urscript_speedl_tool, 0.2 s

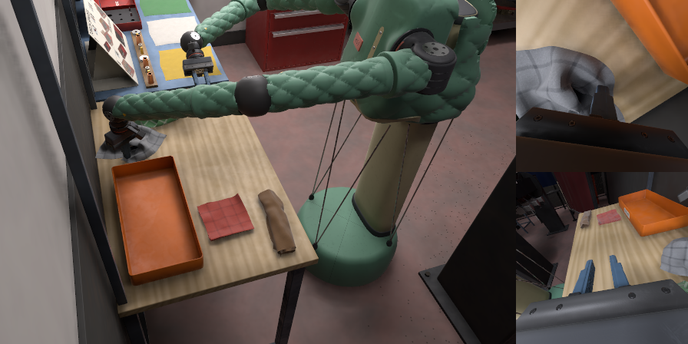R -152 1006 1405, 29 38 -88, -95 0 -31, 28. L -413 1145 1172, 0 100 1, -64 1 -77, 0. Base. Camera 2011, 4 72 70, 100 -5 0

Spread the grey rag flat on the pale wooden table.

speedl(in_tool([0.000, 0.000, 0.000, 0.00, 0.00, 0.00]), a=5) # right
rq_move(189) # right
speedl(in_tool([0.001, 0.001, -0.015, -0.03, -0.01, -0.01]), a=5) # left
rq_move(255) # left
set_base([0.000, 0.000, 0.00])
